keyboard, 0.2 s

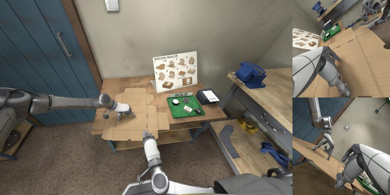R -6 627 275, -16 67 73, -14 -74 65, 26, tips 15 21 122, 17 80 123, 7 47 80, -11 44 71. L -139 658 434, 1 100 1, -95 1 -30, 72, tips 9 10 133, 15 -109 135, 7 -47 80, -11 -44 72. Base. Head -9 46. Camera 672, 0 72 70, 100 0 0

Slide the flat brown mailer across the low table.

R> x1 L> d8 s9 q3 x15 thumb 1 -1 0 index 2 0 0
